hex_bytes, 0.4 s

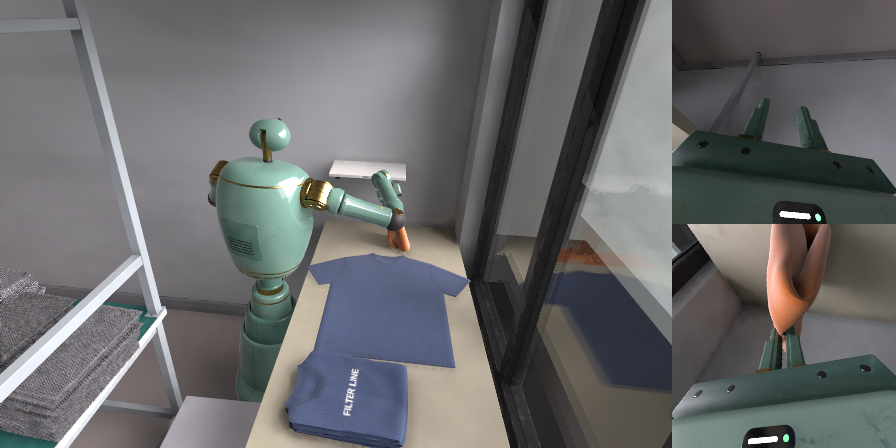R 302 838 1797, 43 79 43, -90 42 12, 7. L -295 1064 1848, 13 95 28, -90 0 44, 39. Base. Camera 1877, 0 47 88, 100 -1 0

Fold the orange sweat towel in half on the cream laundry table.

803A4283A8ED7F877DF54800800800800800800A45800800800
